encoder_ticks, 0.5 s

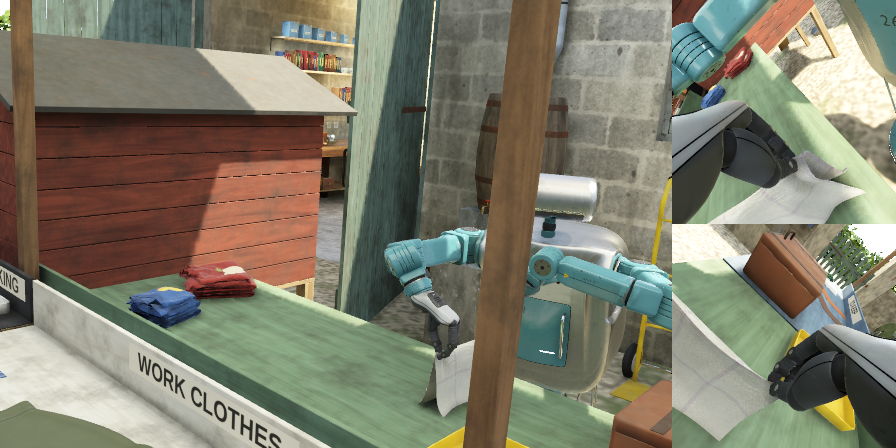R joints 105 12 -70 48 105 -78 -48, 653 -31 143, 0 4 -100, 13 99 4, 0, tips 16 44 123, 24 53 125, 5 52 124. L joints 109 32 -80 117 106 -63 -11, 403 3 143, 0 0 -100, 11 99 0, 0, tips 15 -44 122, 17 -55 125, 5 -54 124. Torso joints 167. Base. Camera 1959 608 718, -79 -58 -20, -60 80 6
3241,2181,1254,2596,3241,1164,1507,0,16,44,123,24,53,125,5,52,124,3293,2414,1141,3382,3254,1331,1921,0,15,-44,122,17,-55,125,5,-54,124,167,0,0,2048

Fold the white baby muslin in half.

3270,2171,1275,2562,3250,1139,1503,0,18,65,112,20,36,117,5,46,121,3333,2405,1160,3357,3301,1307,1918,0,18,-65,112,19,-38,118,5,-48,121,167,0,0,2048
